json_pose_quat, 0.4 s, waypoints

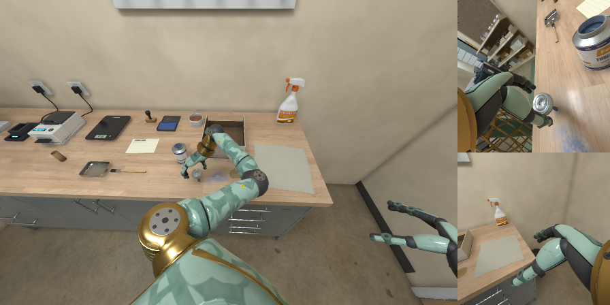R 412 -90 272, 6 74 -68, 100 -7 0, 81, tips 13 -10 103, 18 89 104, 3 90 105. L 247 404 83, 0 0 -100, 97 -25 0, 64, tips 13 -1 105, 18 -77 105, 3 -78 105. Camera 110 57 602, 44 48 -76, 73 -68 0
{"right": {"position": [0.412, -0.090, 0.272], "rotation": [0.273, -0.671, -0.623, -0.296], "gripper": 0.081, "thumb": [0.013, -0.010, 0.103], "index": [0.018, 0.089, 0.104], "middle": [0.003, 0.090, 0.105]}, "left": {"position": [0.247, 0.404, 0.083], "rotation": [0.000, 0.791, 0.611, 0.001], "gripper": 0.064, "thumb": [0.013, -0.001, 0.105], "index": [0.018, -0.077, 0.105], "middle": [0.003, -0.078, 0.105]}}

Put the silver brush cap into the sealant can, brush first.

{"left": {"position": [0.247, 0.404, 0.065], "gripper": 0.055, "thumb": [0.013, -0.005, 0.105], "index": [0.018, -0.073, 0.105], "middle": [0.004, -0.072, 0.105]}}
